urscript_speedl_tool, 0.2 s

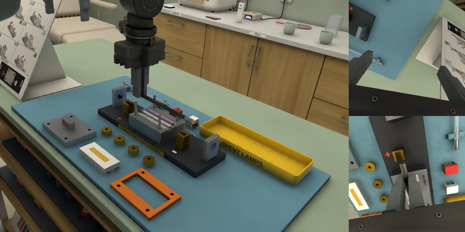R -61 302 672, 0 100 0, 70 0 71, 8. L -260 160 809, 0 100 0, -87 0 49, 110. Camera 1258, 3 48 88, 100 -7 0

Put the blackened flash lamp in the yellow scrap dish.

speedl(in_tool([-0.169, 0.107, -0.041, 0.00, 0.00, 0.00]), a=5) # right
rq_move(243) # right
speedl(in_tool([0.000, 0.000, 0.000, 0.00, 0.00, 0.00]), a=5) # left
rq_move(0) # left
